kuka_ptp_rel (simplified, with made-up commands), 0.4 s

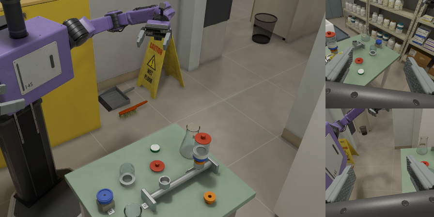R joints 147 114 66 131 127 89 -73, 319 -244 364, 13 96 -25, 99 -14 1, 94. L joints 143 104 59 113 -7 -81 142, 430 311 340, 33 -91 -24, -94 -33 -5, 94. Torso joints 752. Base. Camera 1101 -670 955, -41 67 -62, 83 55 4

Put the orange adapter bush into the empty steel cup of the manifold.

R: PTP_REL {A1 -0.07, A2 -0.76, A3 -0.61, A4 -0.42, A5 0.18, A6 -0.61, A7 -0.12}
L: PTP_REL {A1 -0.08, A2 -0.68, A3 -0.62, A4 -0.75, A5 0.30, A6 0.22, A7 -0.70}
SET_base({forward 7.0, left 0.1, turn_left 1.10})
